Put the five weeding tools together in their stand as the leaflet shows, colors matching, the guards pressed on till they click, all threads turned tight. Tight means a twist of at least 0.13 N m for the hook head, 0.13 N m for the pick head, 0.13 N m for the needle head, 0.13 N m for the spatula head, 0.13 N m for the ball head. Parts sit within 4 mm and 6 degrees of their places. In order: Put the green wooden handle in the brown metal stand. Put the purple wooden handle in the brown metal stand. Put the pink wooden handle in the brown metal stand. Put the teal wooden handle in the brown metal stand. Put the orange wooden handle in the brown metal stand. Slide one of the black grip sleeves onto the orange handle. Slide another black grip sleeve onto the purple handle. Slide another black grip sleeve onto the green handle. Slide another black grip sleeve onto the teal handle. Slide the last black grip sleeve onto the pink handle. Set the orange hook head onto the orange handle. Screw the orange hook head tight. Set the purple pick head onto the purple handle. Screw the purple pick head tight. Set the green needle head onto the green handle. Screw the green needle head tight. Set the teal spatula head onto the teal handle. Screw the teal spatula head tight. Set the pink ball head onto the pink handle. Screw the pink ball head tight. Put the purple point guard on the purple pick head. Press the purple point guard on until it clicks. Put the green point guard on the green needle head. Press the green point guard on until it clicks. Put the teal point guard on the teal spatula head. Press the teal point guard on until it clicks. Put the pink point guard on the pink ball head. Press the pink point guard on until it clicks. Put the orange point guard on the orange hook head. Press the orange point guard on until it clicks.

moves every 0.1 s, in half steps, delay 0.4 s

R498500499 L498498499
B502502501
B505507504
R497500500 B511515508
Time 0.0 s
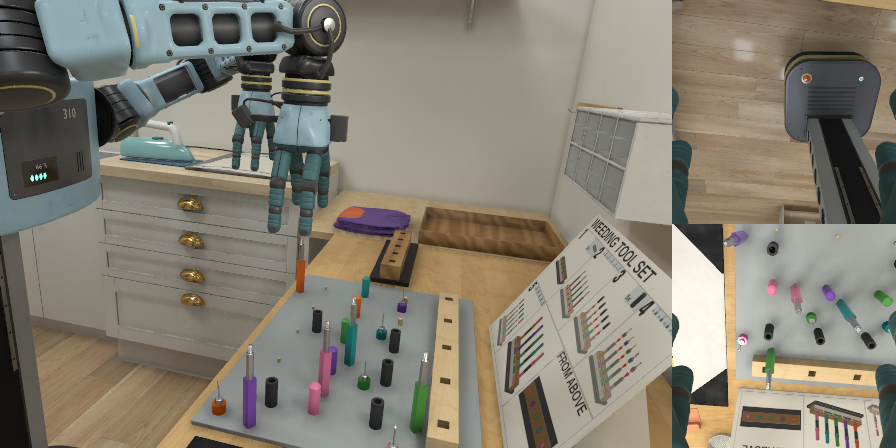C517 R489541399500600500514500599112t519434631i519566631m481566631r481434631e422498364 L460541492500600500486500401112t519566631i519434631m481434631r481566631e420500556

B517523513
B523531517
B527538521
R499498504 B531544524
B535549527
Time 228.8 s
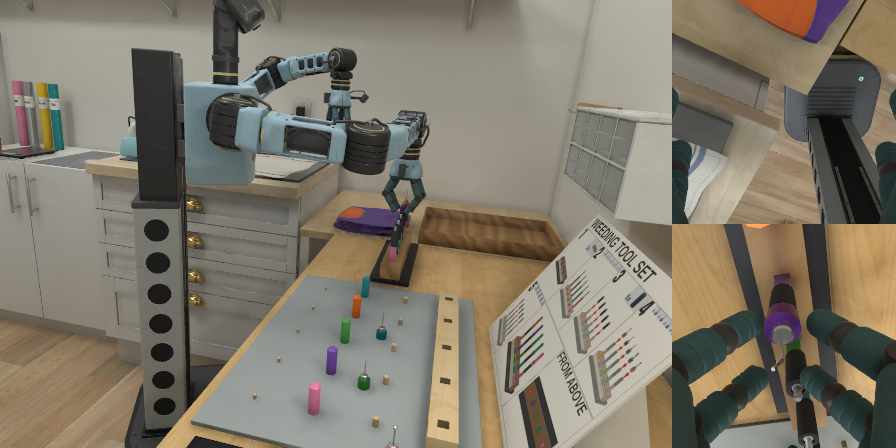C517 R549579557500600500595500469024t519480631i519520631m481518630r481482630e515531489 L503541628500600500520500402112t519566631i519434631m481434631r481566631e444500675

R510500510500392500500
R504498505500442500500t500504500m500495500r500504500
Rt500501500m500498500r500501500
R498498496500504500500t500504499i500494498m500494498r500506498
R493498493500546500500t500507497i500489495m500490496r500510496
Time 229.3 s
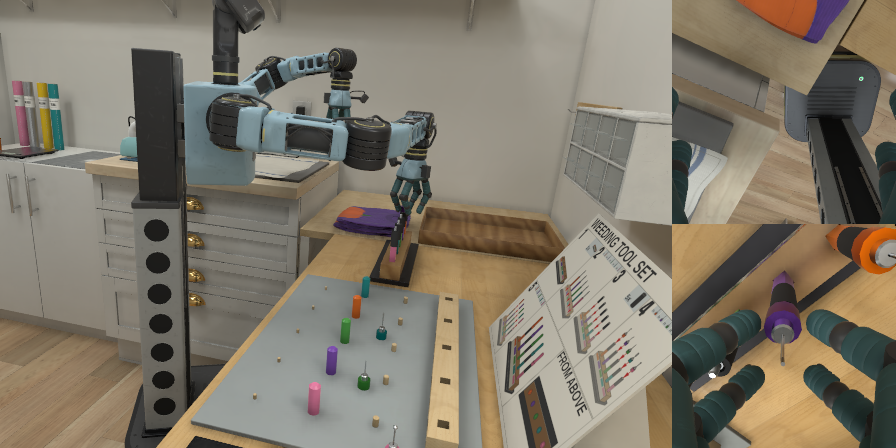C517 R554580558500600500574500567022t519481631i519519631m481519631r481481631e515530492 L503541628500600500520500402112t519566631i519434631m481434631r481566631e444500675

R488498486500592500500t500508497i500487495m500489496r500511496
R482498487500628500500t500508497m500492497r500509497
R477498488500646500500r500505499e497504480
R476500492500652500500
R474500496500654500500
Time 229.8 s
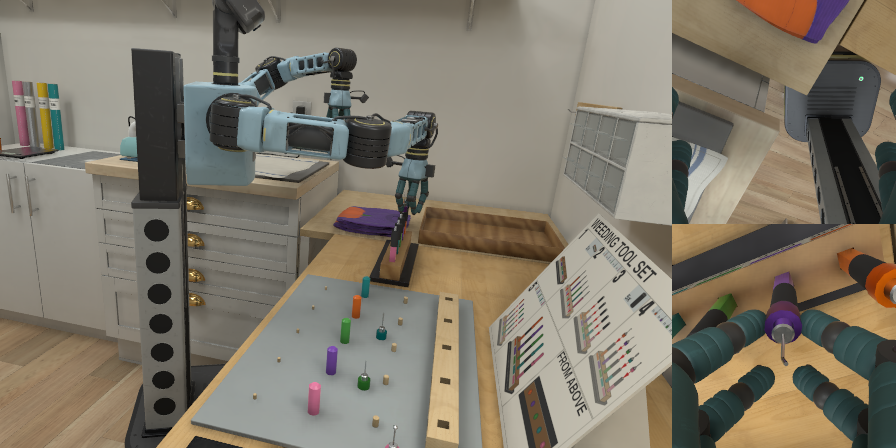C517 R554579559500600500559500581014t519484630i519515630m481511629r481488629e515530493 L503541628500600500520500402112t519566631i519434631m481434631r481566631e444500675

R474500501500654500500
R476498505500654500500
R479498509500654500500e501506506
R481500513500654500500e501502508
R483500517500654500500
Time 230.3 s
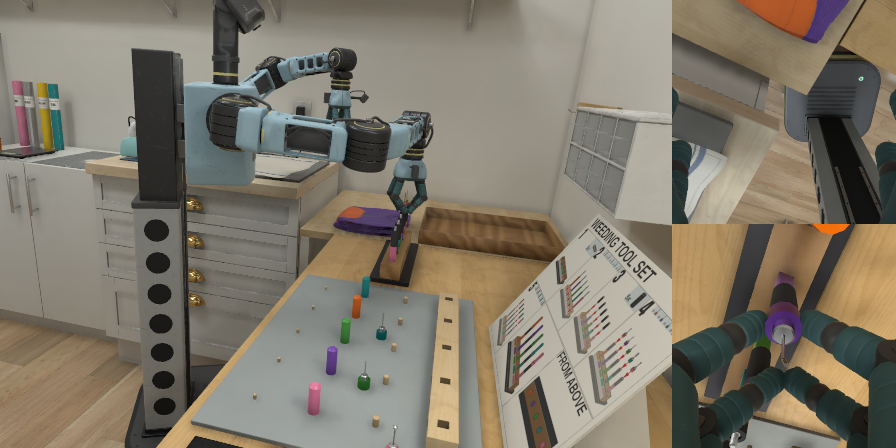C517 R550580557500600500600500502014t519485630i519515630m481507628r481493628e515531489 L503541628500600500520500402112t519566631i519434631m481434631r481566631e444500675

R487500518500648500500
R492498514500608500500
R496498509500564500500t500506498i500491497m500497499r500502499
R498498503500530500500t500502499i500497499m500499499r500501499
R497498500500516500500t500499500i500501500m500501500r500499500
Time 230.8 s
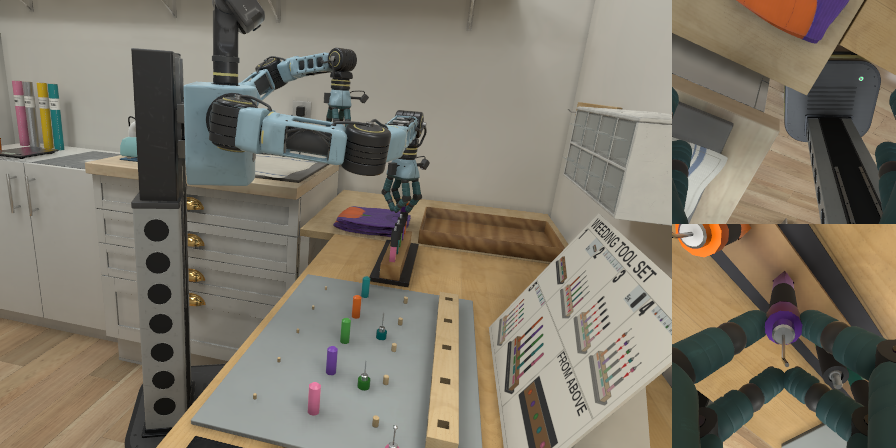C517 R547580559500600500552500415014t519485630i519515630m481507628r481494628e515532489 L503541628500600500520500402112t519566631i519434631m481434631r481566631e444500675

Rt500497500i500503500m500503500r500497500
R498500499t500496500i500504500m500504500r500496500
hold
Rt500499500m500506501r500493501
Rm500508502r500492502
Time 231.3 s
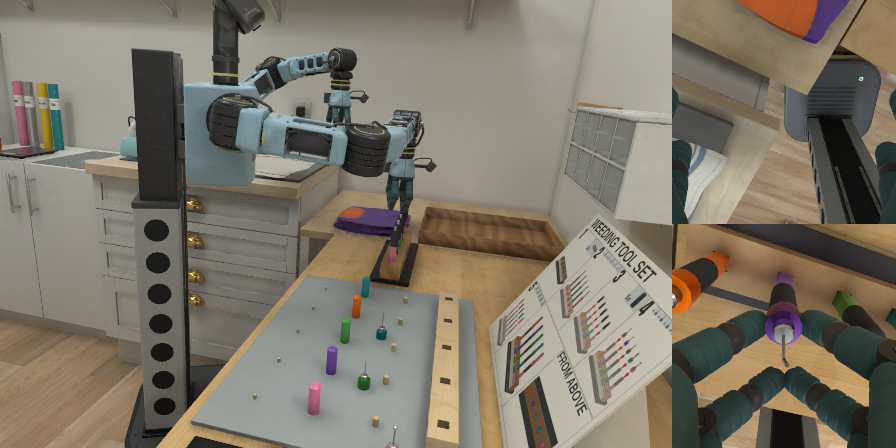C517 R546580561500600500505500400016t519484630i519516631m481507628r481493628e515533491 L503541628500600500520500402112t519566631i519434631m481434631r481566631e444500675

Rt500499500m500508502r500492502
R500498497500492500500t500499501i500501500m500506502
R500498490500452500500r500497501
R502498484500406500500r500498501
R505498479500370500500e497494483
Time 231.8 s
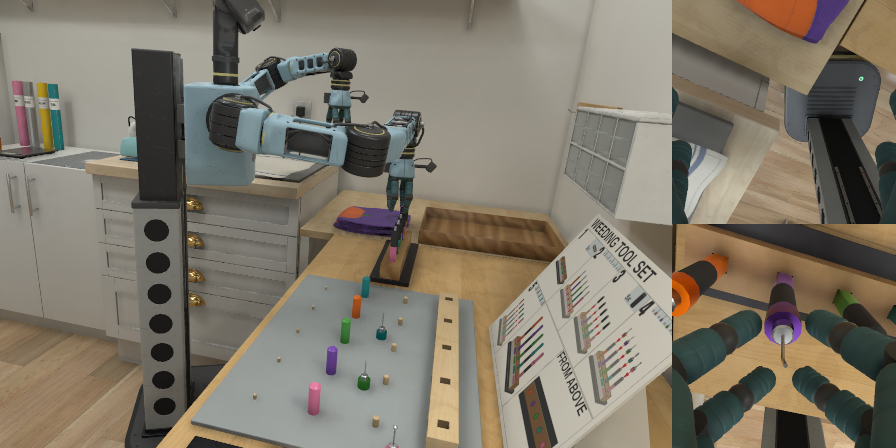C517 R546580561500600500503500400023t519481630i519520631m481514629r481486629e515533491 L503541628500600500520500402112t519566631i519434631m481434631r481566631e444500675

R511498478500352500500e497490483
R514498481500344500500e500488493
R519500484500342500500e501490498
R521500488500342500500e502492504
R522500494502342501500e501494506
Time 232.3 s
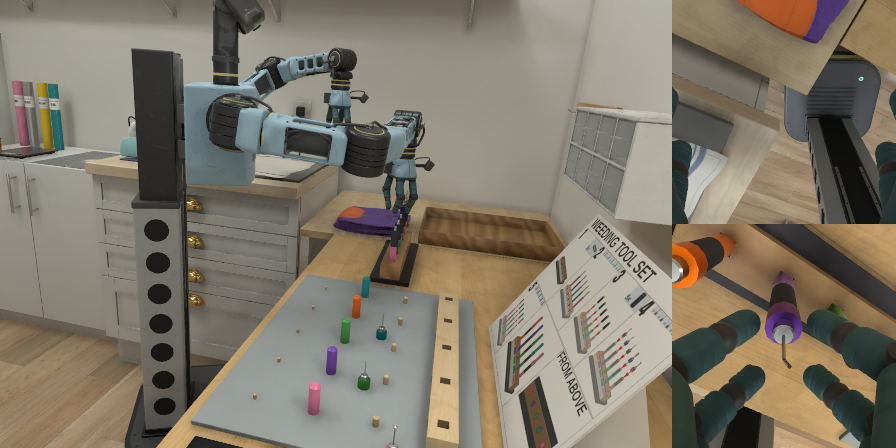C517 R546580559500600500540500408025t519480631i519520631m481520631r481480631e515533490 L503541628500600500520500402112t519566631i519434631m481434631r481566631e444500675

R523498499502342501500e502490511
R522498504500340500500
R520498510501340498500
R516500512501350498500t500505500i500496500m500496500r500505500
R510498510500394500500
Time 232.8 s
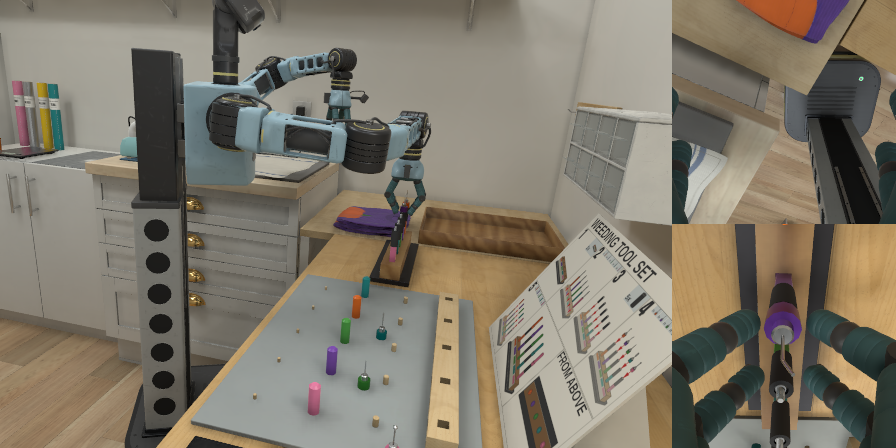C517 R550580557500600500599500489025t519480631i519521631m481520631r481480631e515531489 L503541628500600500520500402112t519566631i519434631m481434631r481566631e444500675

Rt500505500i500496500m500496500
R500498500500480500500i500496500m500497500r500503500
R497500498500504500500t500504499i500496499m500496499r500504499
R493500493501546498500t500506497i500491497m500492497r500509497
R487500488500592500500t500508497i500488496m500490496r500511496e497500483
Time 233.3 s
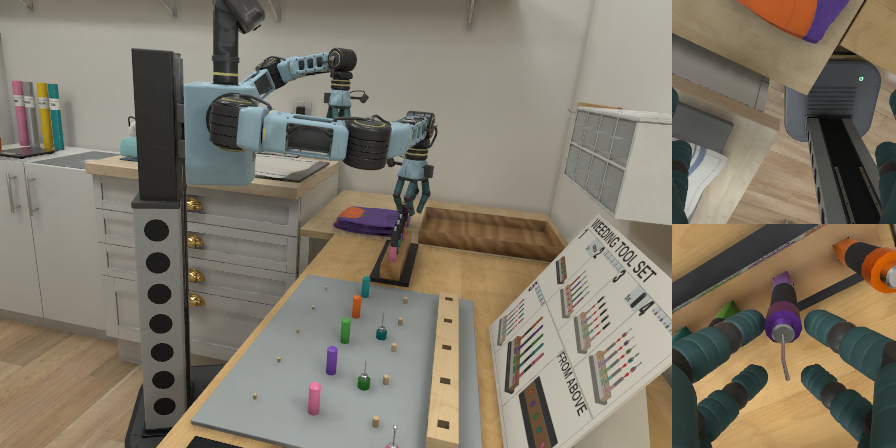C517 R554580558500600500562500579019t519483631i519518631m481517631r481483631e515530492 L503541628500600500520500402112t519566631i519434631m481434631r481566631e444500675

R483498486500628500500i500489496m500493497r500507497
R478498486500646500500i500489496m500496499r500504498
R477498491500652500500m500498500
R475498497500654500500i500491497m500499500r500501500
R474500501500654500500t500506498r500500501e500506497
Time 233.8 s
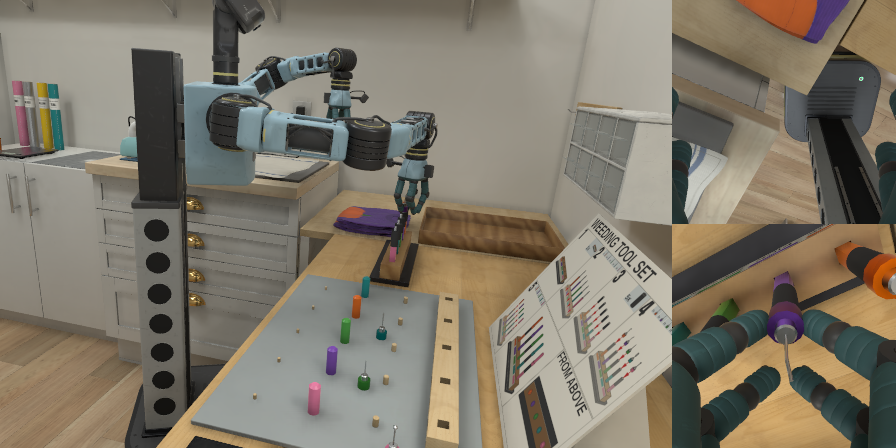C517 R554580558500600500569500573014t519486631i519516631m481509628r481492629e515530492 L503541628500600500520500402112t519566631i519434631m481434631r481566631e444500675

R476498505500654500500t500505498i500492497m500501500r500499500e500502500
R479498509500654500500i500493497r500499500
R481498513500654500500t500505499i500494498m500502501r500499500
R484500518500654500500i500493498
R487500518500648500500t500506498i500492497m500499500r500501500
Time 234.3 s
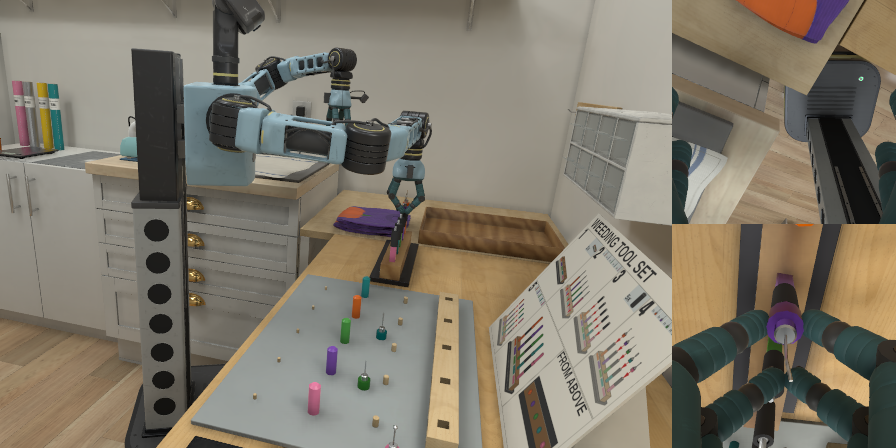C517 R550580557500600500598500481014t519486631i519516631m481507628r481493628e515532489 L503541628500600500520500402112t519566631i519434631m481434631r481566631e444500675

R492500514500610500500t500505498m500499500
Rt500503499i500495498m500500499r500499500
R498498503500530500500t500501500i500498500m500501500r500499500e501496506
R498498499500508500500t500499500i500501500m500502500r500498500
R499498492500462500500t500497500i500503500m500504501r500497500
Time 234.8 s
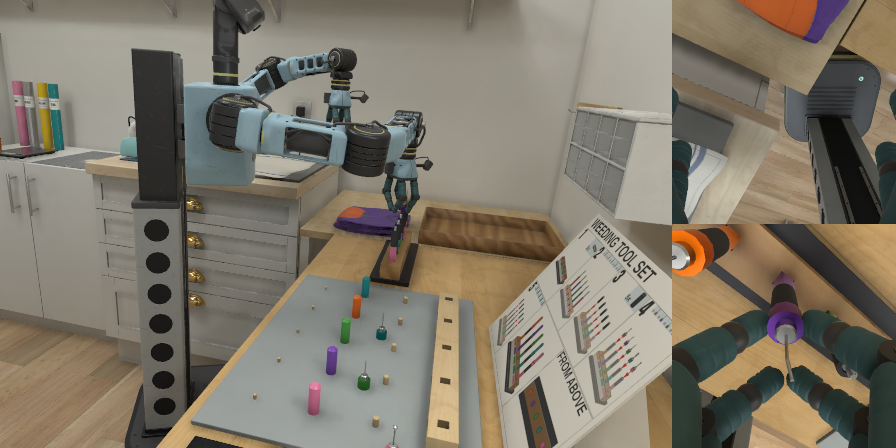C517 R546580560500600500534500406014t519486631i519516631m481509629r481492628e515533490 L503541628500600500520500402112t519566631i519434631m481434631r481566631e444500675

R502500484501412498500t500495500i500505500m500506501r500495501
R505500479501370498500t500495500i500505500m500508502r500492502
R511500478500350500500i500501500m500507502r500492502e497490483
R514498481500344500500t500499500m500506501r500493502
R519498484500342500500i500499500
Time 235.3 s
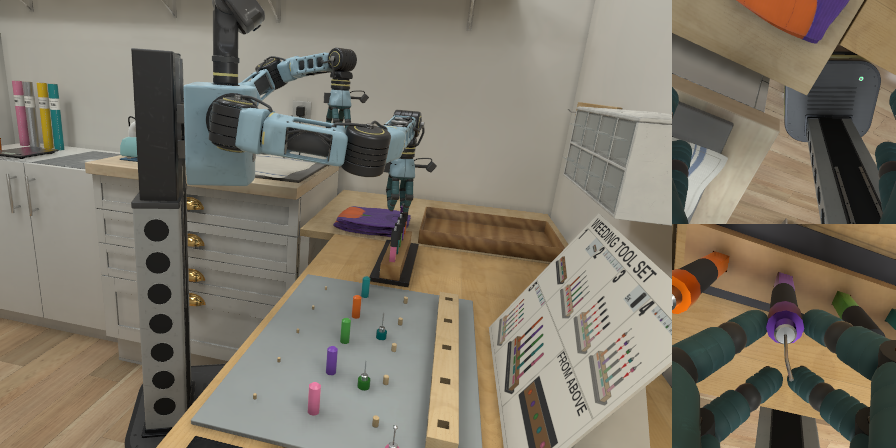C517 R546580561500600500509500400018t518484631i519518631m481510629r481491628e515533491 L503541628500600500520500402112t519566631i519434631m481434631r481566631e444500675

R520500490500342500500
R522500494500342500500r500498500
R523498499500342500500e502492514
R522498504500342500500e503488517
R520498510500340500500e504486522
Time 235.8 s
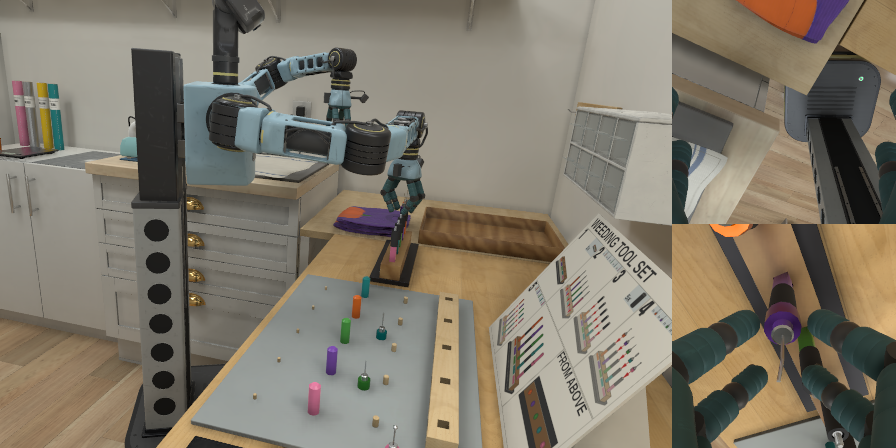C517 R548580557500600500586500449025t518479631i519521631m481519631r481481631e515532489 L503541628500600500520500402112t519566631i519434631m481434631r481566631e444500675

R516498512500348500500t500506500i500495500m500496501r500505500
R510498510500392500500
R505498504500442500500t500505500i500495500m500496500
Rt500503499i500497499m500497499r500503499
R498500496501504498500t500505497i500492497m500493497r500507497
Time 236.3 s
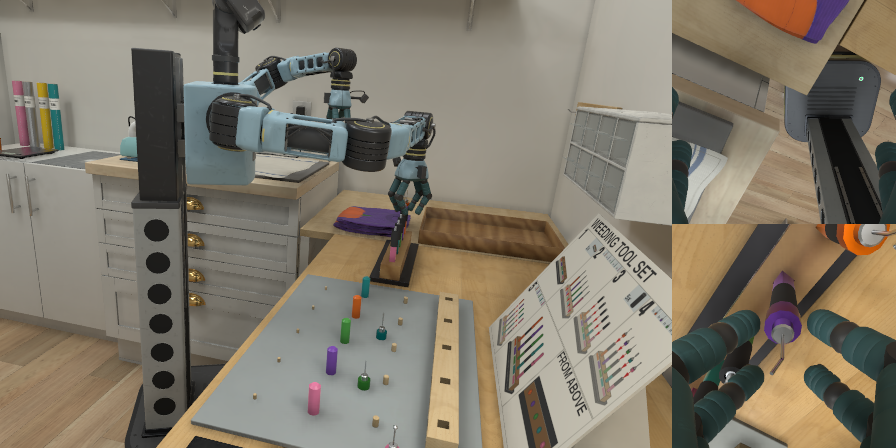C517 R553580557500600500586500551025t518479631i519521631m481520631r481480631e515530491 L503541628500600500520500402112t519566631i519434631m481434631r481566631e444500675

R493500493501546498500t500508496i500487495m500488495r500511495
R487498488500592500500t500508497r500510496
R482498487500628500500
R477498488500646500500i500487495m500497499e497506483
R476498492500652500500e498502486
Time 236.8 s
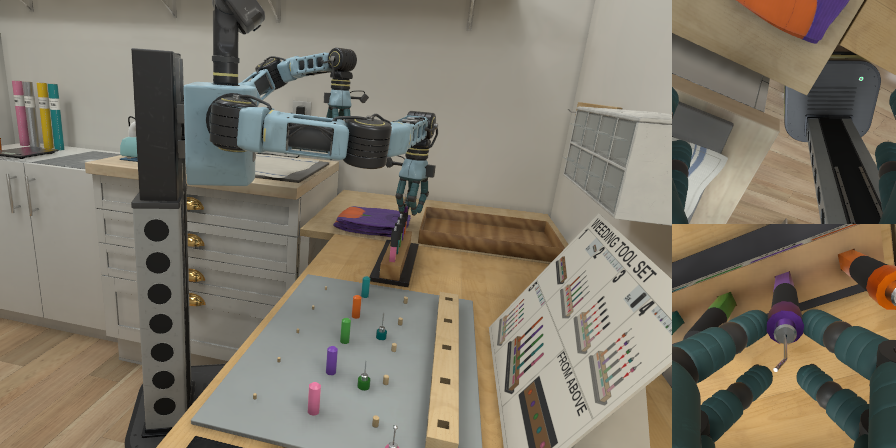C517 R554580559500600500555500584015t518485631i519516631m481514630r481486630e515530493 L503541628500600500520500402112t519566631i519434631m481434631r481566631e444500675

R474498496500654500500e498502489
R474500501500654500500e499504494
R476498505500654500500
R479498509500656500500
R481498513500656500500
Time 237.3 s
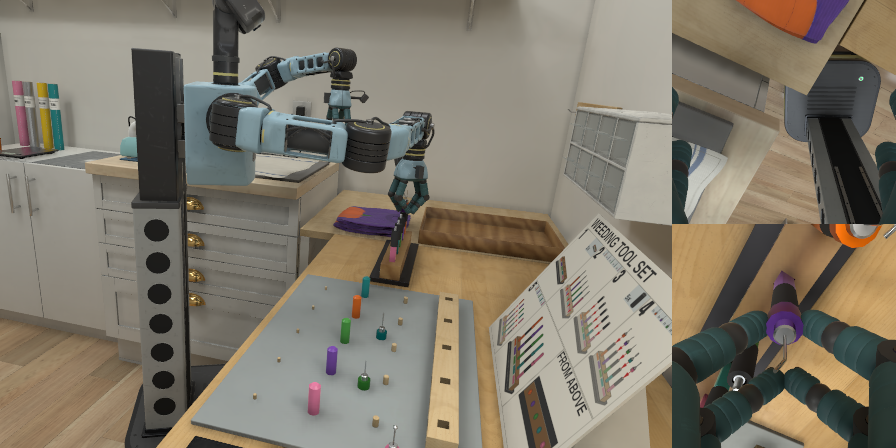C517 R551580557500600500597500523014t518486630i519515631m481507627r481493627e515531490 L503541628500600500520500402112t519566631i519434631m481434631r481566631e444500675

R486500517500656500500
R489500519500646500500e501502516
R492500514500608500500e501502513
R494498508500564500500t500506498i500491496m500498499r500502499
R496498502500530500500t500502499i500497499m500499500r500501500
